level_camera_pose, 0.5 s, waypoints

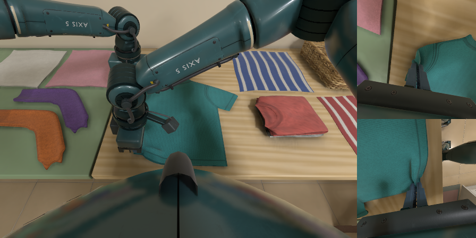R -111 397 218, -11 99 0, 1 0 -100, 4. L -147 385 429, -7 100 -1, 100 7 1, 4. Base. Head 0 52. Camera 425, 0 79 62, 100 0 0
R472599305489599500501500400004 L463596357493600499600507501004 B500500500 E500500

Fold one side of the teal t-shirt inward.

R477596305474597500500500400006 L472589357487599499599513501006 E501500
